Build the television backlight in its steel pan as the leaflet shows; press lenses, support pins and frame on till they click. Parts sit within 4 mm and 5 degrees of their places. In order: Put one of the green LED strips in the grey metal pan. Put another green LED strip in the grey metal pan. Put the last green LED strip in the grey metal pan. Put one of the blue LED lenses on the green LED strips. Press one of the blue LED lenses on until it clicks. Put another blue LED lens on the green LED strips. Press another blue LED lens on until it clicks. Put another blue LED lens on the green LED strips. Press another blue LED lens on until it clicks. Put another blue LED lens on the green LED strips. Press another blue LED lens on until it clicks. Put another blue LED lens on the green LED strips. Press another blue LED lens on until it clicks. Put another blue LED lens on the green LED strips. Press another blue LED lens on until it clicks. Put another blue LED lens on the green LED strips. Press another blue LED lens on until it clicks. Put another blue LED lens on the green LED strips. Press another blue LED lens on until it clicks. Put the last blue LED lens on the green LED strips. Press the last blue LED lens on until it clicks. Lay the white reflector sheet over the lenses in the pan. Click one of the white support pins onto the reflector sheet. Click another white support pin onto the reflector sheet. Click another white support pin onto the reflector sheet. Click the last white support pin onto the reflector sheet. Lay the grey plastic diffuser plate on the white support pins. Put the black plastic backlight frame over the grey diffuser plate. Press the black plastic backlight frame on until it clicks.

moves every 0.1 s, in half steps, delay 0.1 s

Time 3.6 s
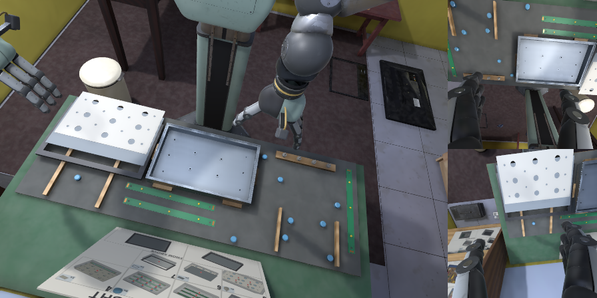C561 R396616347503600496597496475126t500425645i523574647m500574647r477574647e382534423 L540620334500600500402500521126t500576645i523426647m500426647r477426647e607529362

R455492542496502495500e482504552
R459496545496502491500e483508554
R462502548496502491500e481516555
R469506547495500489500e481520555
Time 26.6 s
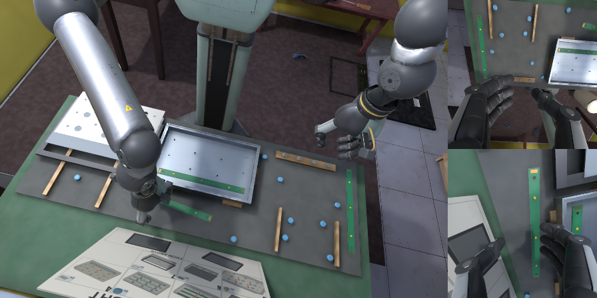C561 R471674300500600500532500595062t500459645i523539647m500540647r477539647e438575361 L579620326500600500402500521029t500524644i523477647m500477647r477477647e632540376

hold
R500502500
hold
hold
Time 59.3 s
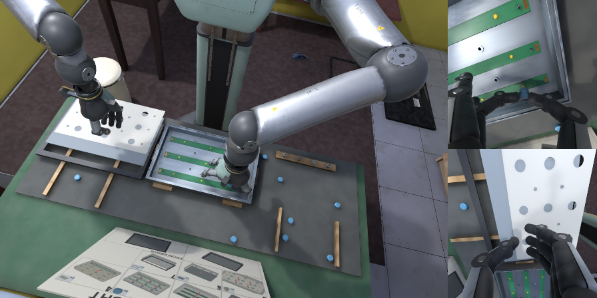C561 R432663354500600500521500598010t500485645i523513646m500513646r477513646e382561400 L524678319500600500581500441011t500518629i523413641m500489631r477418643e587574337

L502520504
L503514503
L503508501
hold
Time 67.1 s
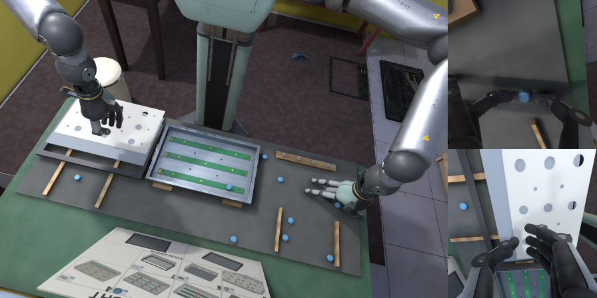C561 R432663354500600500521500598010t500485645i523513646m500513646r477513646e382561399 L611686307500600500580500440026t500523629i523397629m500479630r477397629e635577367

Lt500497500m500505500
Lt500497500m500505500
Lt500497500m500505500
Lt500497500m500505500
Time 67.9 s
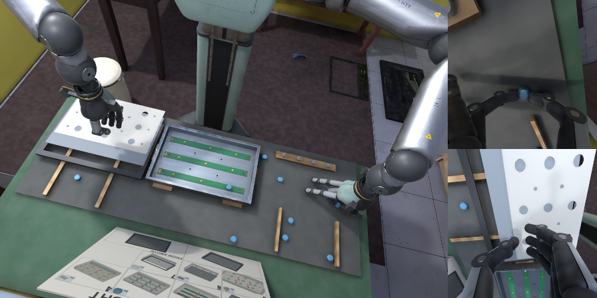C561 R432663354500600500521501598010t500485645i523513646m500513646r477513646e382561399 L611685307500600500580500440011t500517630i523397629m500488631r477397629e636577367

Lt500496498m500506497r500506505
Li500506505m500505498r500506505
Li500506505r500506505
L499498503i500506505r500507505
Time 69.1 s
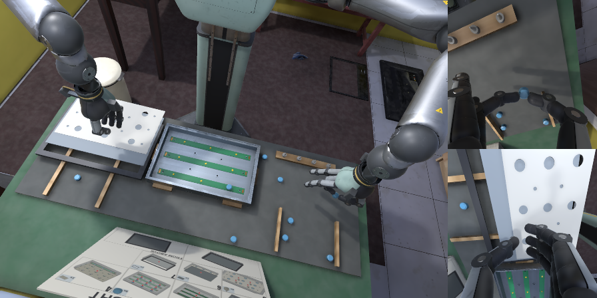C561 R432663355500600500521500598010t500485645i523513646m500513646r477513646e382561399 L596668312500600499580499440011t500517629i523409639m500488631r477418642e636572367

L394502532e461490458
L394502532e455492454
L397502533e450496452
L394502532e445496450
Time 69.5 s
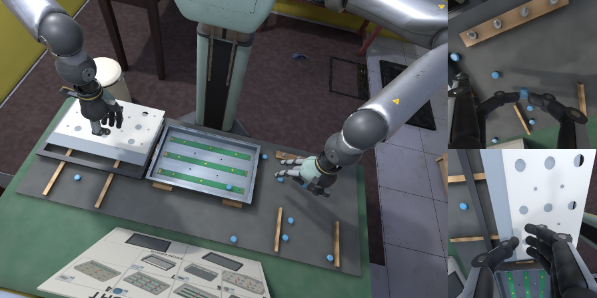C561 R432663354500600500521500598010t500485645i523513646m500513646r477513646e382561400 L576668318501600500580499440011t500517629i523409639m500488631r477418642e629570360

L396502532e441498452
L396502532e432498452
L398502533501502502500e427498454
L397502533e420498455
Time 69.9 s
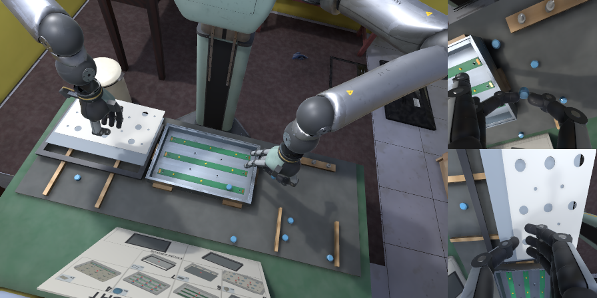C561 R432663354500600500521500598010t500485645i523513646m500513646r477513646e382561400 L553669325501600500580499440011t500517629i523409639m500488631r477418642e616570350

L399502530
L406506529
L435520521
L465530514
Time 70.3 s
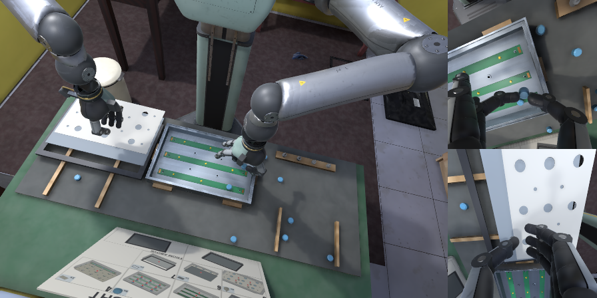C561 R432663355500600500521500598010t500485645i523513646m500513646r477513646e382560399 L531669331501600500579500439011t500517629i523409639m500488631r477418642e598570341

L488524508
L499510503
hold
L501500502498500501500
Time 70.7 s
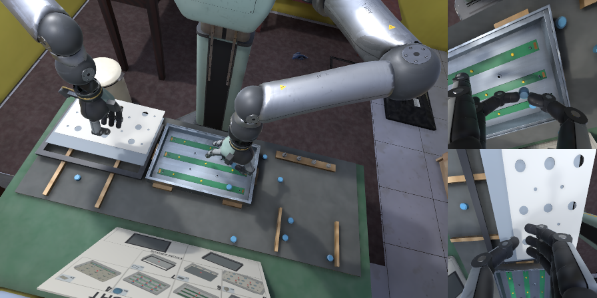C561 R432663354500600500521500598010t500485645i523513646m500513646r477513646e382560399 L526673333500600500579500439011t500517629i523409639m500488631r477418642e593574339

hold
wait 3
L503502501
hold
L503502501
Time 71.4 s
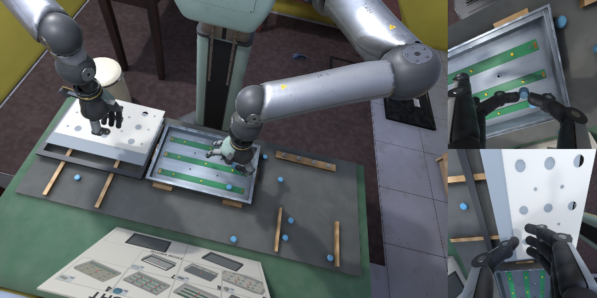C561 R432663354500600500521500598010t500485645i523513646m500513646r477513646e382560400 L526673333500600500579500439011t500517629i523409639m500488631r477418642e593573339

hold
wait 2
L502518504
L502536505
L502536505
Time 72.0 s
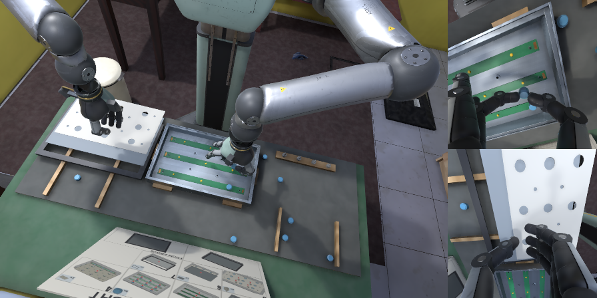C561 R432663355500600500521500598010t500485645i523513646m500513646r477513646e382560399 L527677333500600500579500439011t500517629i523409639m500488631r477418642e593576339

L500528504
L499520503
L502518504e495502498
hold
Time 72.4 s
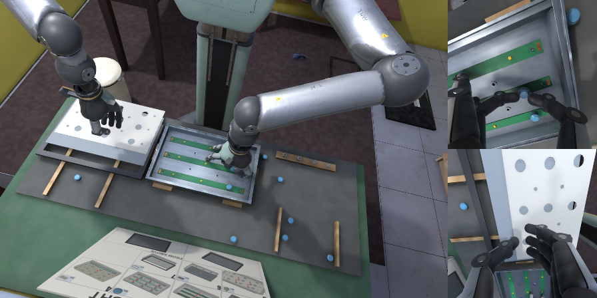C561 R432663354500600500521500598010t500485645i523513646m500513646r477513646e382560399 L527682334500600500579500439011t500517629i523409639m500488631r477417642e592578339

hold
L501504502
hold
Li500499499
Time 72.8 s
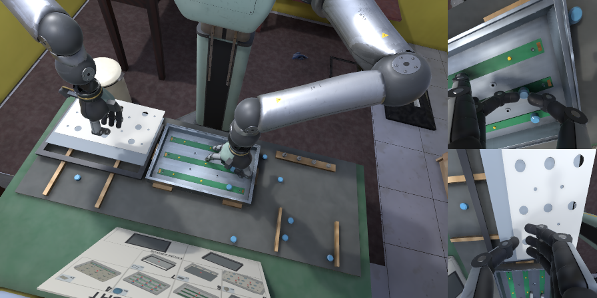C561 R432663354500600500521500598010t500485645i523513646m500513646r477513646e382561400 L527682334499600500579500439011t500517629i523409639m500488631r477416642e592578339

Lt500499499i500501500m500502499
Lt500501500i500500501m500499500r500499500
Lr500499500
Lt500501500r500501500
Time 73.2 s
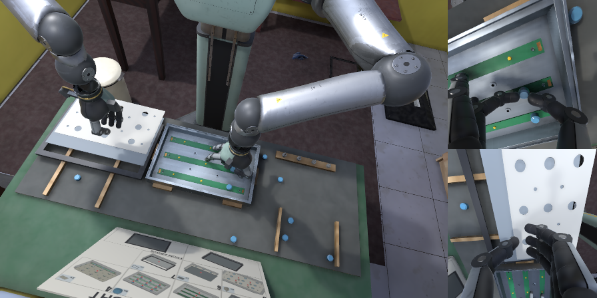C561 R432663354500600500521500598010t500485645i523513646m500513646r477513646e382561400 L527682334499600500579500439011t500518629i523408638m500488631r477416642e593578339

Lt500502500m500498500r500501500
Lt500503500i500498499m500497500
Lt500506500i500497498m500493500r500498499
Lt500506500m500491500r500492496
Lt500504500i500490492m500493500r500486492
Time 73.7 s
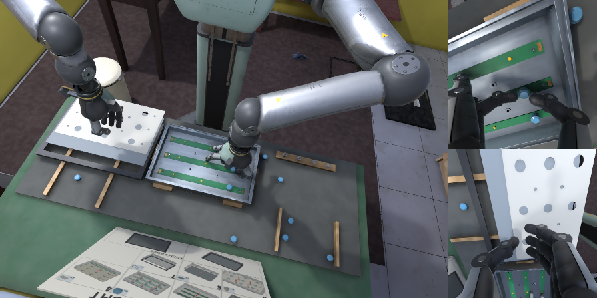C561 R432663355500600500521500598010t500485645i523513646m500513646r477513646e382561400 L527682334500600500579500439018t500520629i523408638m500485631r477415641e592578339

Lt500501500i500494495r500487491
Li500495496r500489492
Li500495496
L499494503r500497498
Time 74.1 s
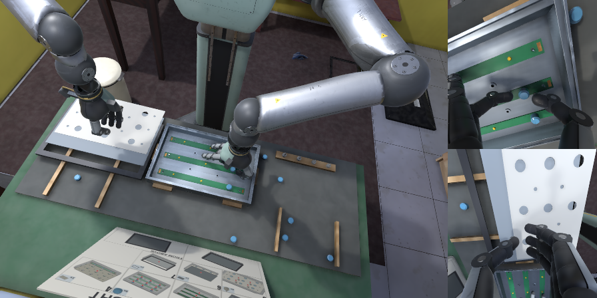C561 R432663354500600500521500598010t500485645i523513646m500513646r477513646e382561400 L527682334500600500579500439028t500524629i523402633m500478631r477402633e592578339

L494486507r500496496
L488488512i500498498r500498498
L482498515
L486510513
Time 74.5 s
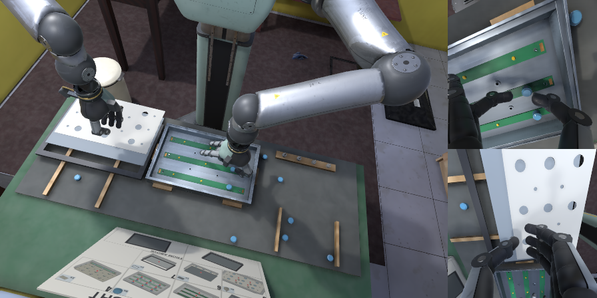C561 R432663354500600500521500598010t500485645i523513646m500513646r477513646e382561400 L525680335500600500579500439028t500524629i523399631m500478631r477398630e591577338

L494518507
L502520504
L502522504
L502522504
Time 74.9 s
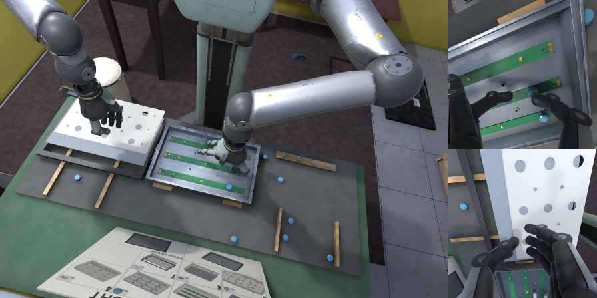C561 R432663355500600499521501598010t500485645i523513646m500513646r477513646e382561400 L523682336500600499579499439027t500523627i523399631m500478631r477398629e589579338

Lt500501504
hold
hold
L500506504t500502506
L500492504
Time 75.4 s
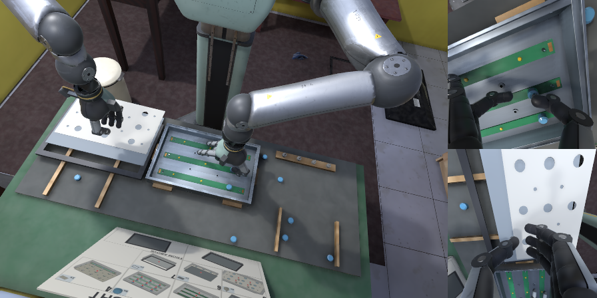C561 R432663355500600499521501598010t500485645i523513646m500513646r477513646e382561399 L524682336501600498579498439027t500523625i523399631m500478631r477398629e588579338

L503472501t500503506
L511454495t500502504
L524452485501508502500t500500499
L538466472500518500500
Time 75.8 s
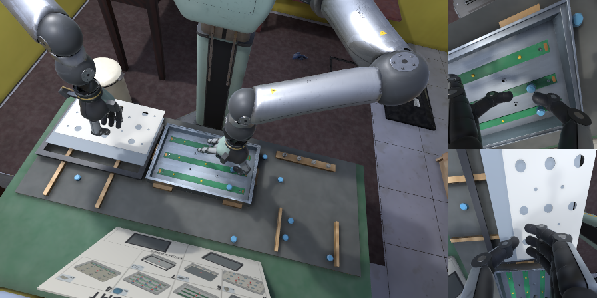C561 R432663354500600500521500598010t500485645i523513646m500513646r477513646e382561400 L524676335500600499579499439029t500525632i523399631m500478631r477398629e591576338

L555482456500526500500t500498497e542474516
L568496445502532499500t500499498e548480518
L575500438502534499500e546488519
L579502436500536500500e544490520
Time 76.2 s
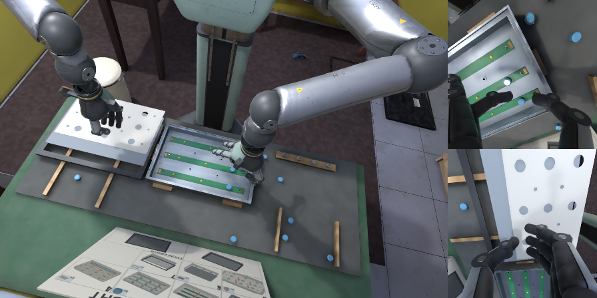C561 R432663355500600500521500598010t500485645i523513646m500513646r477513646e382561400 L535671326500600500567500425028t500524629i523399631m500478631r477398629e600571342

L578504439500536500500
L578504439499536498500
L577502437499536498500
L576500435498534501500
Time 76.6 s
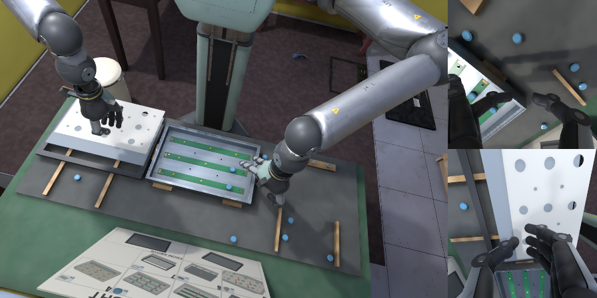C561 R432663354500600500521500598010t500485645i523513646m500513646r477513646e382560400 L552672312500600500544500410028t500524629i523399631m500478631r477398629e609569346

L577502437500534500500
L571504444499532498500e501490502
L551508462499524498500
L528512479498514501500
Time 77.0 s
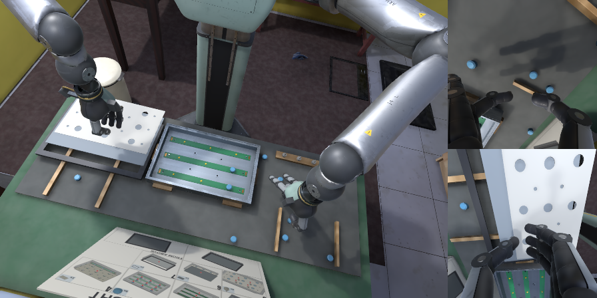C561 R432663354500600500521500598010t500485645i523513646m500513646r477513646e382561400 L569672296500600500518500402028t500524629i523399631m500478631r477398629e612568348

L510510493
hold
L500500500499500498500
hold
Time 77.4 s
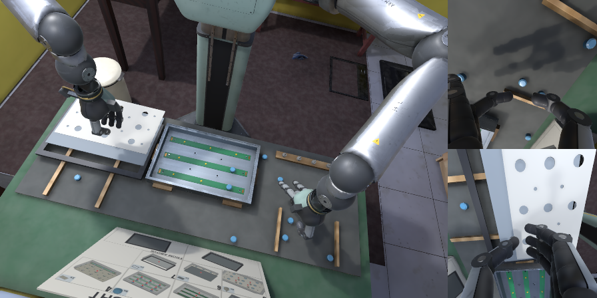C561 R432663354500600500521501598010t500485645i523513646m500513646r477513646e382561400 L571674294499600500514500401028t500524629i523399631m500478631r477398629e612569348

hold
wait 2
L499500503
L497500503
hold
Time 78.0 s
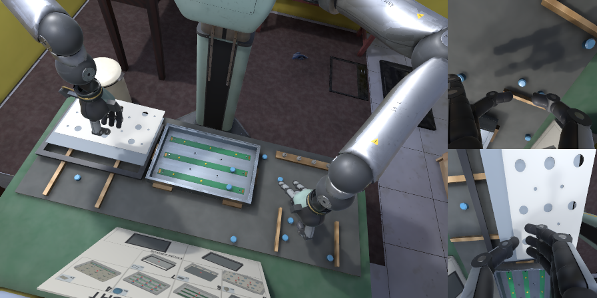C561 R432663354500600500521500598010t500485645i523513646m500513646r477513646e382561400 L571674294500600500514500401028t500524629i523399631m500478631r477398629e612568347

hold
hold
L500524504500498500500
L500546504500494500500
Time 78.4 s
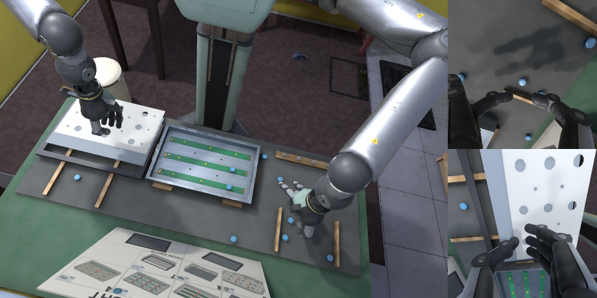C561 R432663354500600500521500598010t500485645i523513646m500513646r477513646e382561400 L571674294500600500514500401028t500524629i523399631m500478631r477398629e612568347

L500554504
L499548503
L499538503
L500526504498498501500
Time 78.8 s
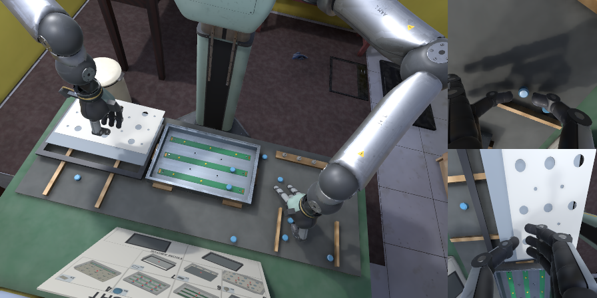C561 R432663354500600500521500598010t500485645i523513646m500513646r477513646e382561400 L571686295500600500516500401028t500524629i523399631m500478631r477398629e609575346

L502514504
L502508504500500500500
hold
hold
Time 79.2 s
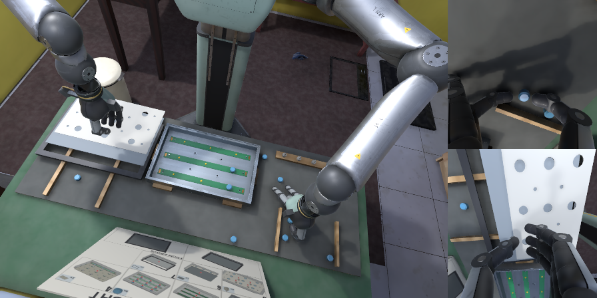C561 R432663355500600499521501598010t500485645i523513646m500513646r477513646e382561400 L571687295500600500517500401028t500524628i523399631m500478630r477398629e609576346

L503498501t500497501m500503501
L503490501t500496501m500504501
L501490502t500496500m500505500
Lt500496500m500505500
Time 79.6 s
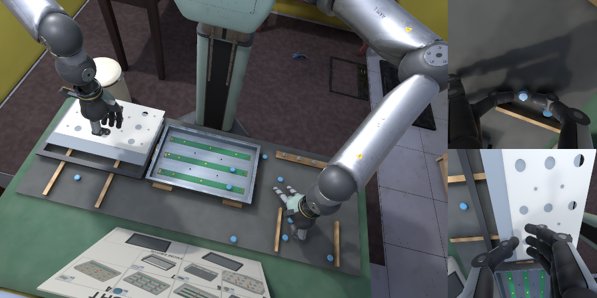C561 R432663354500600500521500598010t500485645i523513646m500513646r477513646e382561400 L571685294500600500517500401023t500521629i523399631m500481631r477398629e609575346

Lt500497500m500505500
L501500502t500497500m500505500
Lt500497500m500505500
Lt500496500m500505500
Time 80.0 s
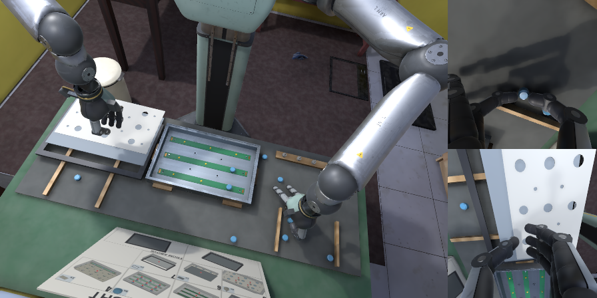C561 R432663354500600500521500598010t500485645i523513646m500513646r477513646e382561400 L571685295500600500517500401014t500518629i523399631m500486631r477398629e610575346

Lt500496500m500505500
Lt500500499i500499499m500502499
Lt500498497i500501501m500505496r500505504
Li500504504r500506505
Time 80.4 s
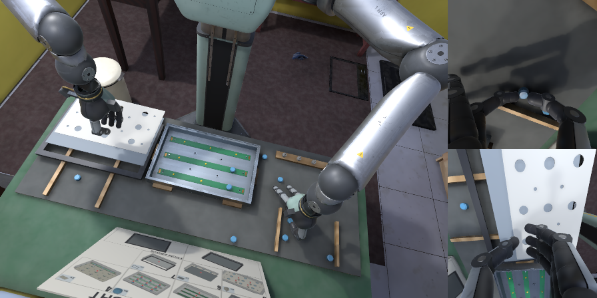C561 R432663354500600500521500598010t500485645i523513646m500513646r477513646e382561400 L571685295500600500517500401011t500517630i523400631m500488631r477399630e610575346

Lt500495497i500506505m500506497r500506505
Lt500495498i500506505r500506505
L499498503i500505504r500506505
L501480502r500507505
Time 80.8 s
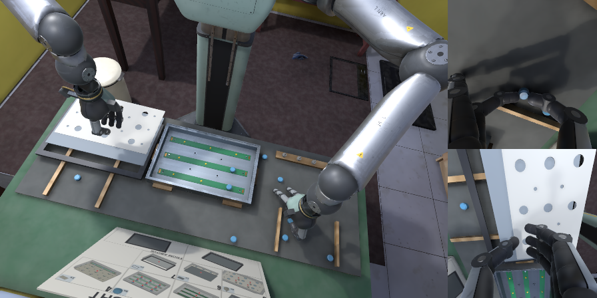C561 R432663354500600500521500598010t500485645i523513646m500513646r477513646e382561400 L571685295500600500517500401011t500517629i523406637m500488631r477406636e610575346

L499458503
L493434510t500496498i500501501r500502501
L487424519500498500500r500502501e509458509
L479444527500484500500r500503502e505470506
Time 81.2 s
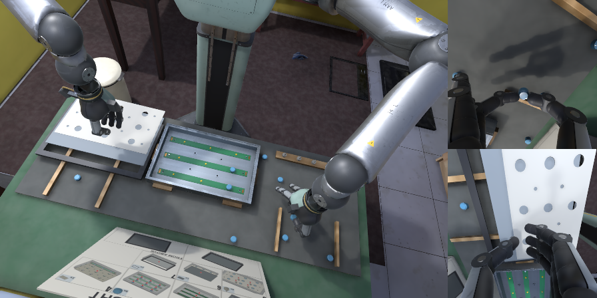C561 R432663354500600500521500598010t500485645i523513646m500513646r477513646e382561400 L570672296500600500518500402011t500517629i523408638m500488631r477411640e613568348

L471474537500470500500e504486505
L463494550500462500500
L456500557500460500500
L451502562500460500500
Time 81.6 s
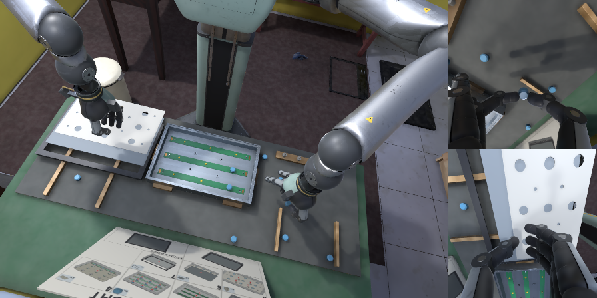C561 R432663354500600500521500598010t500485645i523513646m500513646r477513646e382561400 L563668305500600499539499408011t500517629i523408638m500488631r477414641e614567349

L452502563501460502500
L452502563501460502500
L453502561500460500500
L452504563500458500500
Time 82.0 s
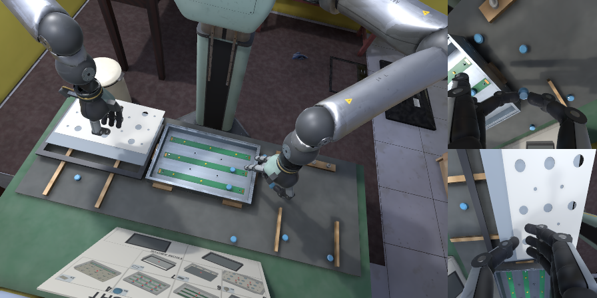C561 R432663354500600500521500598010t500485645i523513646m500513646r477513646e382561400 L553668318500600499565500424011t500517629i523408638m500488631r477414642e614569349

L452502563501458502500e479502488
L451502562501460502500
L453502561500460500500
L453502561502460499500e458498480
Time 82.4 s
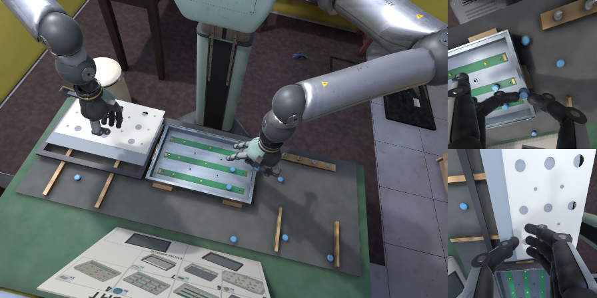C561 R432663355500600500521500598010t500485645i523513646m500513646r477513646e382561400 L541669333500600499587500451011t500517629i523408638m500488631r477414642e608570345

L453502561501460502500e454484481
L460502553501460502500e460486485
L468506545501464502500
L477518532500478500500
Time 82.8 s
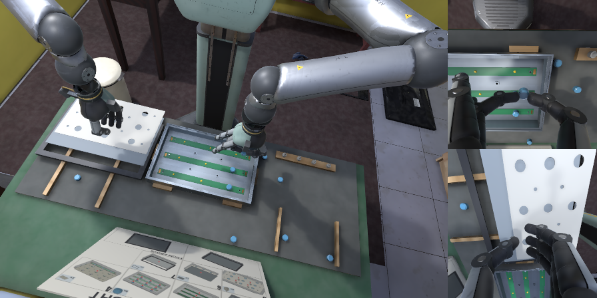C561 R432663355500600500521500598010t500485645i523513646m500513646r477513646e382561400 L533669344500600500597500475011t500517629i523408638m500488631r477414642e601568342

L486530522
L494524511
L498510505501500502500
L501502502
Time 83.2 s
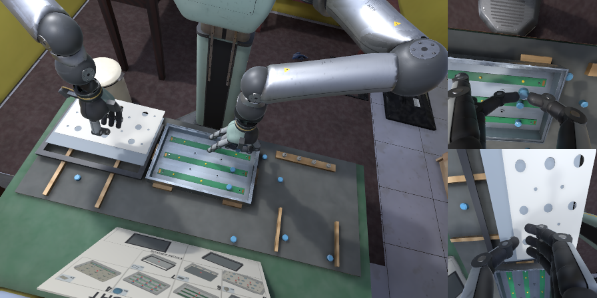C561 R432663354500600500521500598010t500485645i523513646m500513646r477513646e382561400 L530673347500600500598500481011t500517629i523408638m500488631r477414642e596572340

hold
L501504502
L500520504
L501536506
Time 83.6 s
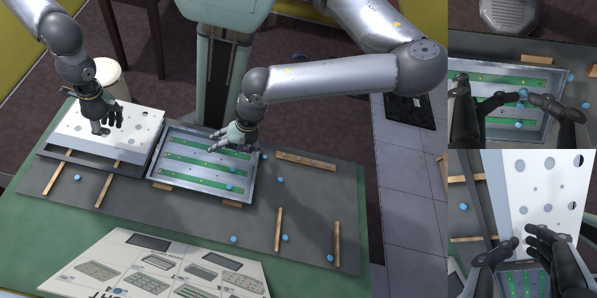C561 R432663355500600500521500598010t500485645i523513646m500513646r477513646e382561400 L530674347500600500598500481011t500517629i523408638m500488631r477414642e596572340

L501536506
L502528504
L502522504
L502518504
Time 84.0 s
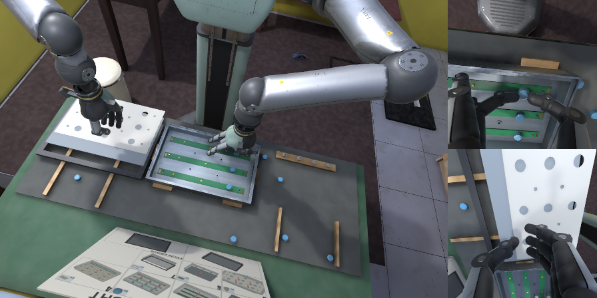C561 R432663354500600500521500598010t500485645i523513646m500513646r477513646e382561400 L530681348500600500598500481011t500517629i523408638m500488631r477414642e595577340

hold
hold
L501504502499500498500t500497499m500505498
Lt500499499m500502499
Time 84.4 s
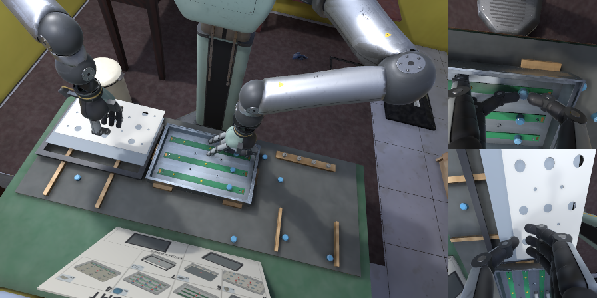C561 R432663355500600500521501598010t500485645i523513646m500513646r477513646e382561400 L530682348500600500598500481011t500517629i523408638m500488631r477414641e595578340

Lt500501500m500499500
hold
Lt500501500m500498500
Lt500502500m500498500
